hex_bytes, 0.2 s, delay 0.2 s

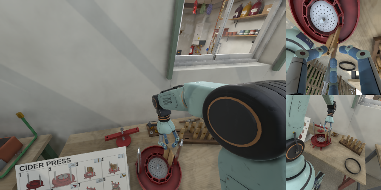R 139 505 334, 19 93 -30, 78 4 62, 32, tips 0 -24 147, 21 12 147, -20 12 147. Base. Camera 693, 0 50 86, 100 0 0

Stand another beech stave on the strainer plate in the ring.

888A2876883889EC15C51800800800800800800800800800800800800
